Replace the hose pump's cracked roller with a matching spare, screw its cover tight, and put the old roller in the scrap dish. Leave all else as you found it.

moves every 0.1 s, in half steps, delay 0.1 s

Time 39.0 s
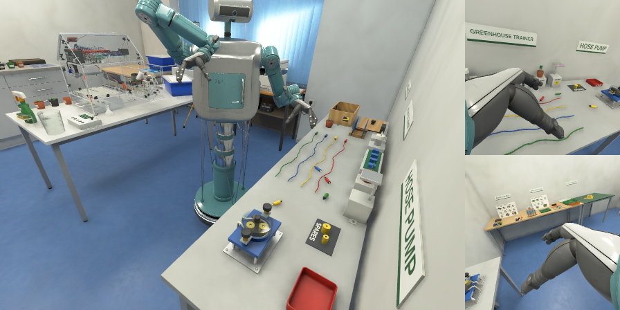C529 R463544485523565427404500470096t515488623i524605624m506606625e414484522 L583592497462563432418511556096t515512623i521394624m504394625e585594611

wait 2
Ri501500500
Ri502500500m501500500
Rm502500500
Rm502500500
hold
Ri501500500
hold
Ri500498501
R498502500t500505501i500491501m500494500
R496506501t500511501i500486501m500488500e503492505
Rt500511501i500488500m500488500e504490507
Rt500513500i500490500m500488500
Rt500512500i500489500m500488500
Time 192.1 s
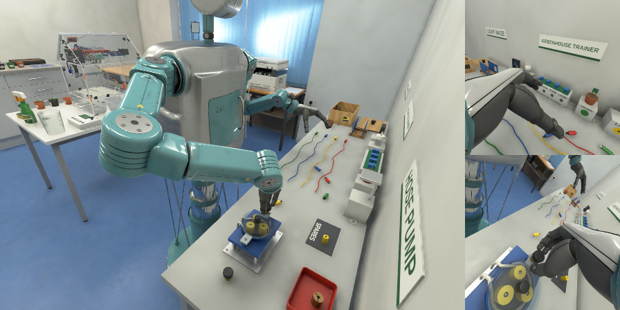C529 R530616379500600499545501589033t515523625i523571625m506571625e456544337 L600592484533563430407511466096t515512623i521394624m504394625e509594552

R502498501500388500500
R502500501500386500500e599506535
R500500502498386500500
R500500500498386500500t500506500i500495500m500495500
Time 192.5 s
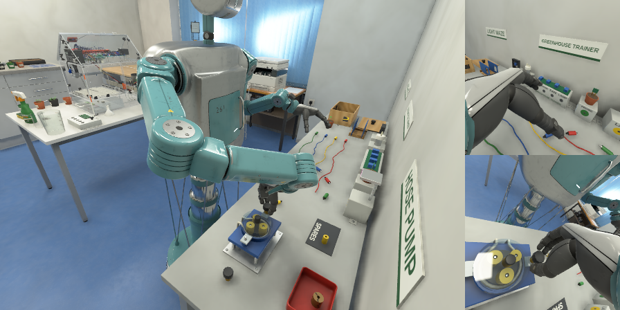C529 R530615379501600501467500594033t515523625i523571625m506571625e473548343 L600592484533563430407511466096t515512623i521394624m504394625e509594552

R500502500498386500500e581490546
R500502500498402500500i500495500m500495500
R502500500496430501500t499500500i500495500m500495500
R500500498498460500500i500495500m500495500
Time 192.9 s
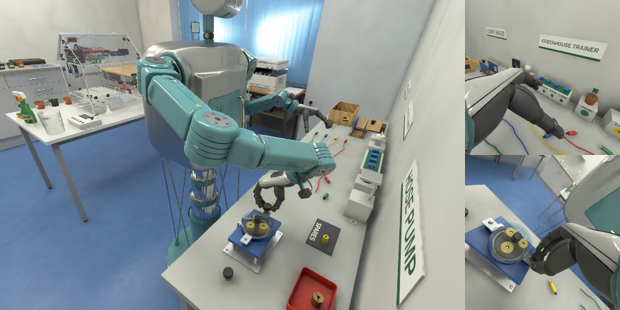C529 R530615379500600501412500547024t516527625i523566625m506565625e490547351 L600592484533563430407511466096t515512623i521394624m504394625e509594552

R500500498498484499500i501500500m500495500
R500500498498506499500t500505499i500498499m500499499
R501500498498524500500t501511497i499496498m500497498
R501502498500550500500t502516496i499492498m500494497
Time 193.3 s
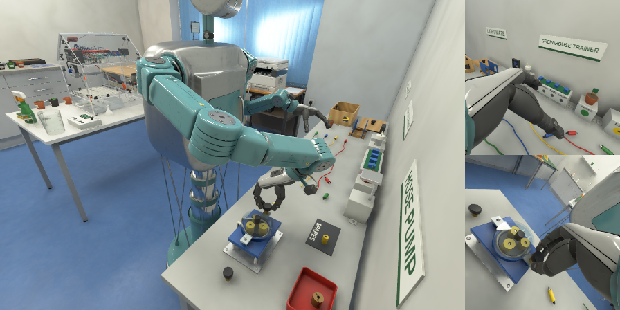C529 R530615379500600500409500541022t515527625i524565625m506563626e492546353 L600592484533563430407511466096t515512623i521394624m504394625e509594552

R500500498500582498500t502511497i499494499m500495498e455504468
R500500498500604498500m500494498
R500500498502614500500t502512497i499493498m500493497
R500500498502614500500t503514496e407500457
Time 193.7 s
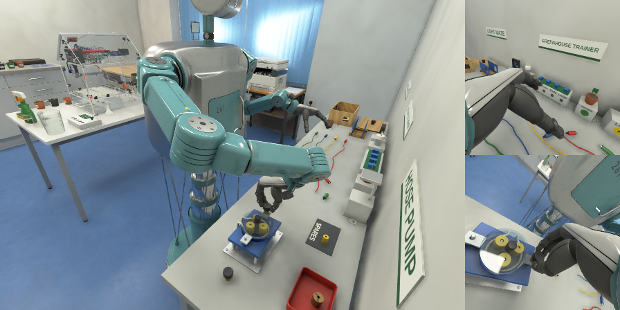C529 R530615379500600499448501585020t514529624i524564625m506563625e483547347 L600592484533563430406511466096t515512623i521394624m504394625e509594553

R498500499500614500500t503515496i499492498m500492497
R497500497500614500500
R497502497501614498500e405484474
R498502499501606498500
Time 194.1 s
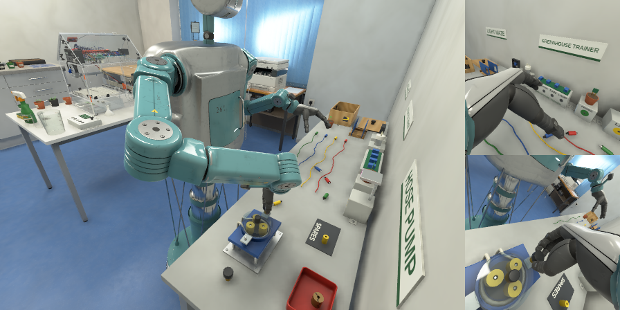C529 R530615379500600499526501596019t514529624i525564626m506563625e464547340 L600592484533563429406511466096t515512623i521394624m504394625e509594553

R498502499500592500500
R496502499500582500500
R496502501502576500500
R496502501502574500500
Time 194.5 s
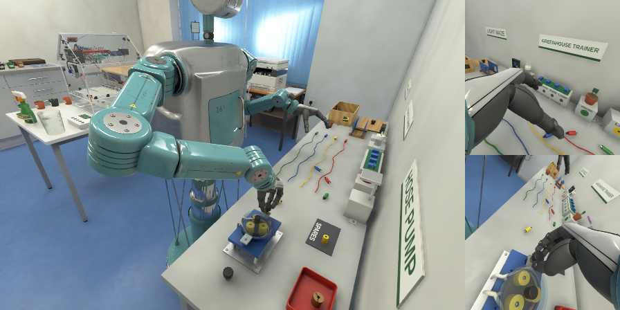C529 R530615379500600499579501561019t515529624i525564626m507563625e451543337 L600592484533563430406511466096t515512623i521394624m504394625e509594552

R496502501500572500500
R497502503500578500500
R497502503500590500500
R497502503500602498500
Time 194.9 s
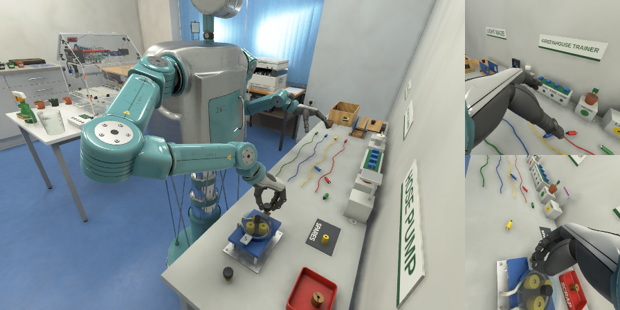C529 R530615379499600500599501511019t514529624i525564626m507563625e447547338 L600592484533563430406511466096t515512623i521394624m504394625e509594552

R499502502500610498500
R499502502500612498500t504514496i498491497
R499502502500614500500e587568543
R499500502498606500500t502509498i498494498m500495498
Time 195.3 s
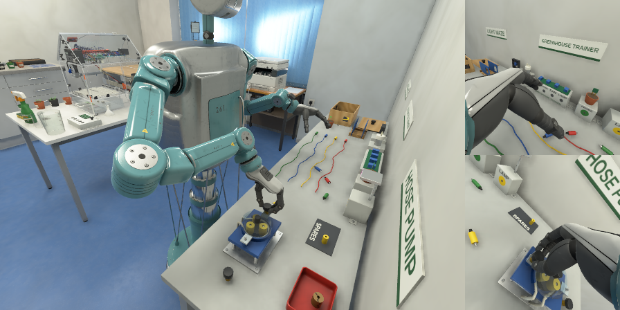C529 R530615379501600500578500438019t515529624i525564625m506563625e455560342 L600592484533563430407511466096t515512623i521394624m504394625e509594552

R499500504498578500500t500502500i500499500m500499500
R499500502498548500500t499500500i500501500m500501500
R499500502500524500500t500499500i501502500m500502500
Rt500498500i500502500m500502500
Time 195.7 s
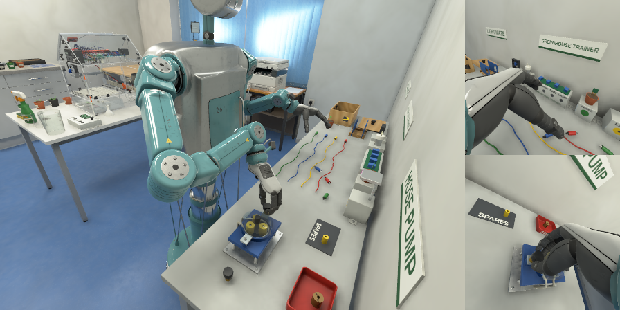C529 R530615379501600500539500408022t514528625i525565626m507565626e468570350 L600592484533563430407511466096t515512623i521394624m504394625e509594552

Rt500498500i500502500m500502500
Rt500495500i499506500m500505500
Ri499505500m500505500
Rt501497500i499503500
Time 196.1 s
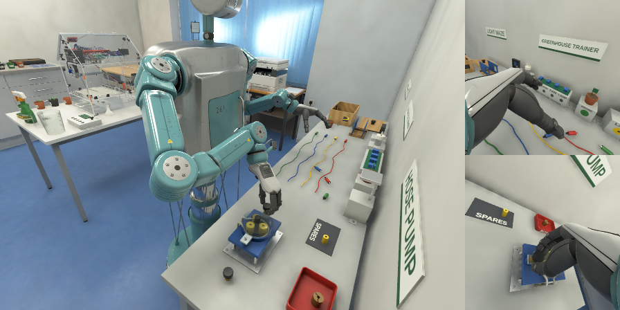C529 R530615379501600500538500407029t514525624i524570626m507569626e469571351 L600592484533563430407511466096t515512623i521394624m504394625e509594552

R502500500500498500500
R502500500500486500500i500499500
R500500498500468500500e480476478
R500500498500436500500
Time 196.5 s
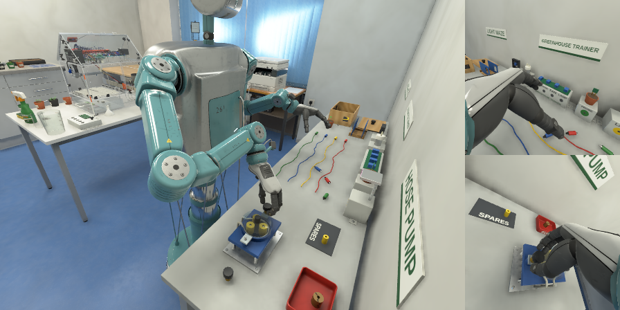C529 R530615379500600500544500410033t515523624i524571626m507571626e468570350 L600592484533563430407511466096t515512623i521394624m504394625e509594552

R500500498500406500500
R500500500500390500500
R498500500500388500500e419432462
R498500500500388502500
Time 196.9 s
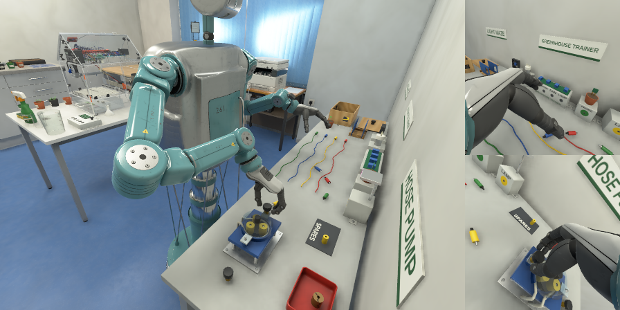C529 R530616379500600499590500457033t515523624i524571626m507571626e455561342 L600592484533563429406511466096t515512623i521394624m504394625e509594553

R500498498502390501500e462432478
R501498498502404500500
R503498497501420498500e505450488
R502500500501428498500
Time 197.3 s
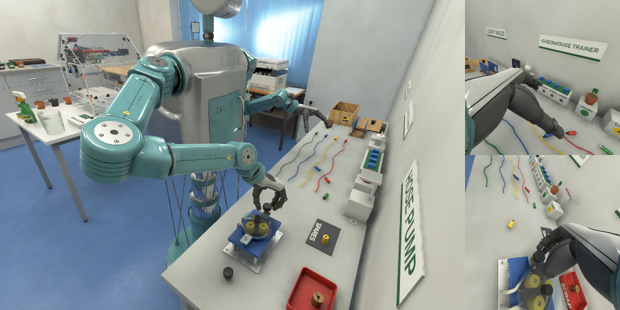C529 R530616379499600499596501528033t515523624i524571626m507571626e447547338 L600592484533563430407511466096t515512623i521394624m504394625e509594552

R501500498502430500500
R501500498500430500500
R502500500500428500500t499500500
R502500501500420500500e537534509
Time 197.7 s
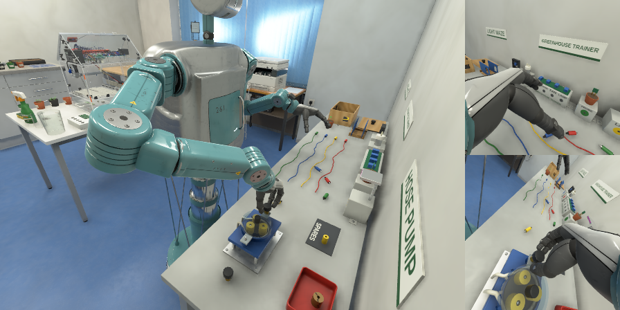C529 R530616379500600499571501571033t516523624i524571626m507571626e452541337 L600592484533563430407511466096t515512623i521394624m504394625e509594552

R500500502500404500500
R500500502500392500500
R502500501500386500500
R500500502500386500500
